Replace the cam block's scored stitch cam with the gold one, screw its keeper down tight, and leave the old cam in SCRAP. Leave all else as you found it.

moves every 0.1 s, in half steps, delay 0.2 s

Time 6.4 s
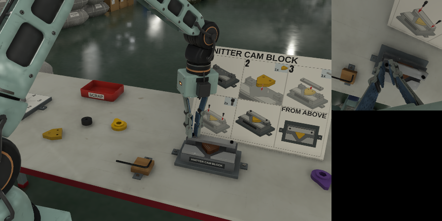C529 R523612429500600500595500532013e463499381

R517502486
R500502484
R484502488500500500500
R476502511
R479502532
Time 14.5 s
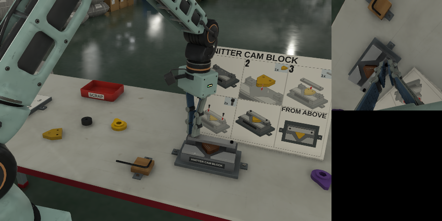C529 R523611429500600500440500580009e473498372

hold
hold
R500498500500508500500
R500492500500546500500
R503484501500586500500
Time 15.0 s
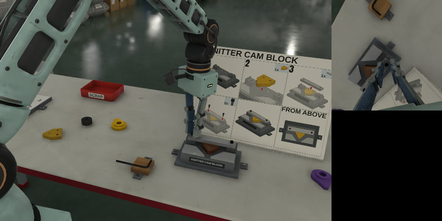C529 R523611429500600499440500580020e472498372

R512482498500602500500
R524482494501606497500
R531488490501608497500
R535494488500606500500
R541500487500606500500
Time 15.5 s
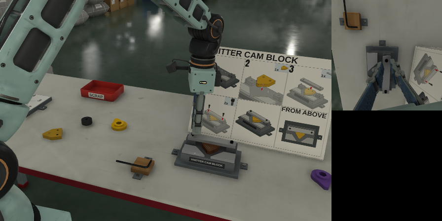C529 R527607428500600500520500598020e469498375

R539500488499606498500
R539498488501608497500
R539500488501606497500
R539500488500606500500
R537502489500606500500
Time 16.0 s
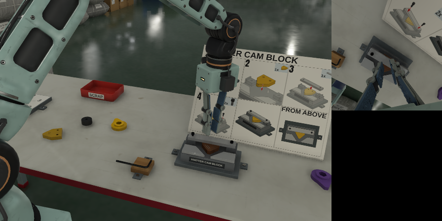C529 R537607425500600501594500533020e471502380

R539502488501606497500e504522525
R537504489501606497500e504526528
R529510491499604498500
R524518494499606498500
R512522498501606497500
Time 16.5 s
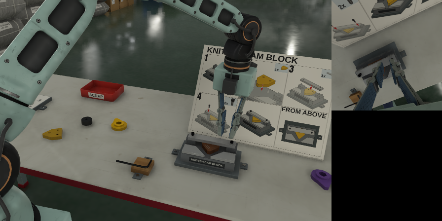C529 R548607422500600501578500437020e473509386

R504520498501606497500
R500514500502606499500
R500510500502598499500
R500506500500562500500
hold
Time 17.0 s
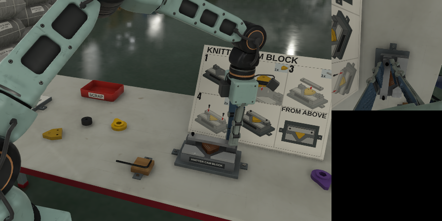C529 R550612421500600501488501401020e471514393

hold
R500504500499500498500
hold
hold
R502502499
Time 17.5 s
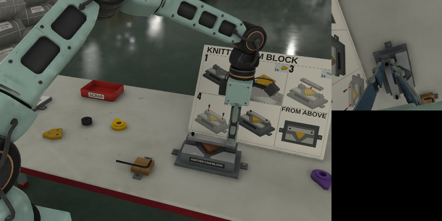C529 R550612421501600500469500405020e471515393

R502500499500498500490
R502500499500498500490
R502500499500498500481
hold
hold
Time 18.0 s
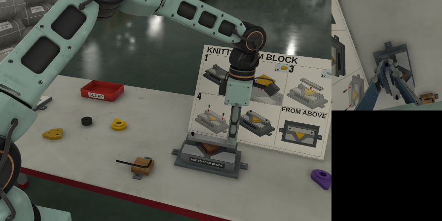C529 R550612421500600500470500405010e471515393

hold
R500500500500492500500
R500500500500452500500e502494495
R500500500500408500500
R500500500501388502500
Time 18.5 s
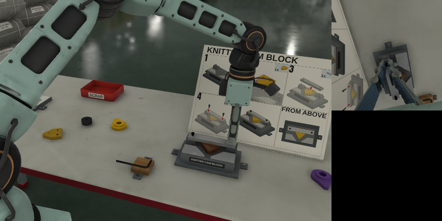C529 R550612421501600500485500401009e471514393

R500500500499386503500
R500500500499386503500
R500500500501384502500
R500500500501384502500e514492479
R500502500501384502510
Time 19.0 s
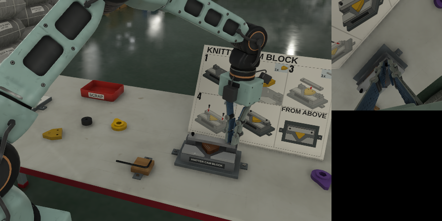C529 R550612421500600501580500440009e476510385

R500502500498384501504
R500502500498394501500
R500502500501434502500
R502500499501478502500
hold
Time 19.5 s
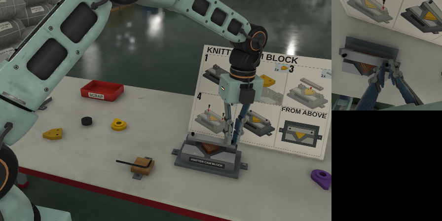C529 R550612421500600501595500530013e480509380

hold
hold
hold
R510502493
R517504486
R502504483
